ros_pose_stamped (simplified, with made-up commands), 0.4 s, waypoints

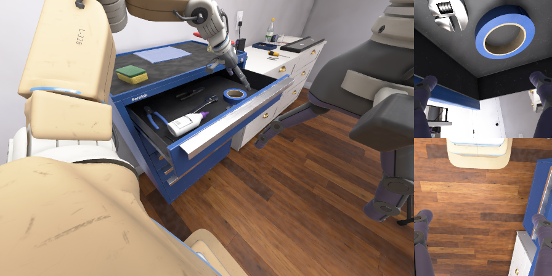R 281 39 181, 0 0 -100, 0 100 0, 126, tips 0 -74 146, 0 74 147. L 598 381 115, 57 -17 -80, 37 92 8, 122, tips 0 70 146, 0 -69 147. Camera 107 61 348, 49 51 -71, 72 -70 0
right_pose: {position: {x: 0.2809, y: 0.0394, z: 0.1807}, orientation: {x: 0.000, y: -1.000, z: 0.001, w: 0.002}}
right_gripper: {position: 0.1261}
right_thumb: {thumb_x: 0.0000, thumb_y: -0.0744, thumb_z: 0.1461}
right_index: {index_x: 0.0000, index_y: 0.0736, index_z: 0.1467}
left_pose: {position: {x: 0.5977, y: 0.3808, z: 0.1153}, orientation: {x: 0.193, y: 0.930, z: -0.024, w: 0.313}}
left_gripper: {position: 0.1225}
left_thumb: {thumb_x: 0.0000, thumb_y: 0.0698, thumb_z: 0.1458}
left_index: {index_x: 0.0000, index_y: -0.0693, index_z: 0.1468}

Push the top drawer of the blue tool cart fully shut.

right_pose: {position: {x: 0.2816, y: 0.0388, z: 0.1806}, orientation: {x: 0.000, y: -1.000, z: 0.001, w: 0.001}}
left_pose: {position: {x: 0.5282, y: 0.3088, z: 0.1453}, orientation: {x: 0.343, y: 0.893, z: -0.007, w: 0.291}}
left_gripper: {position: 0.0896}
left_thumb: {thumb_x: 0.0000, thumb_y: 0.0549, thumb_z: 0.1458}
left_index: {index_x: 0.0000, index_y: -0.0494, index_z: 0.1469}
